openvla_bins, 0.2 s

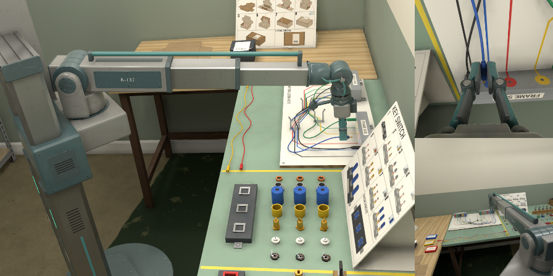R 462 -12 1664, 19 84 51, 21 -54 81, 9. Base. Camera 1005, -12 -84 -53

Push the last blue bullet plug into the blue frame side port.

139 135 136 127 124 124 1 128 128 128
